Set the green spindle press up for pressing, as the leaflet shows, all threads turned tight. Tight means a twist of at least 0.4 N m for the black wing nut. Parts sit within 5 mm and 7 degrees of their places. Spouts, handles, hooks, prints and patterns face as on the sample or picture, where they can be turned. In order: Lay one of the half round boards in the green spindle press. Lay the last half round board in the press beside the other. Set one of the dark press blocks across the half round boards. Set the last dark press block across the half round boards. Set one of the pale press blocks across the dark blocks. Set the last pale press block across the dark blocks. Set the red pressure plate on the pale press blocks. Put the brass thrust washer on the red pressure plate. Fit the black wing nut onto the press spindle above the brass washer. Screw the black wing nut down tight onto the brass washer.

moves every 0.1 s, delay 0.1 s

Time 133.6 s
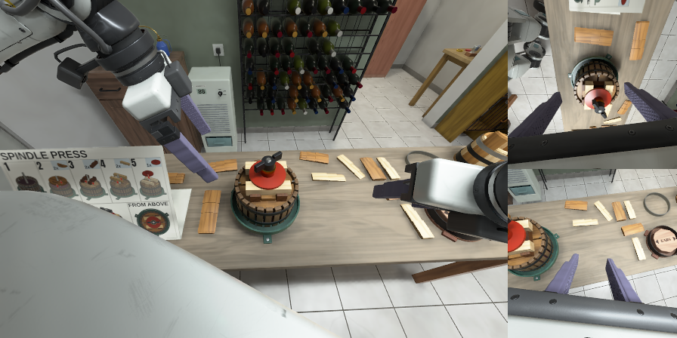C550 R565574294516585551595500470056e621537230 L474568317529595510477497597128e384528304

done
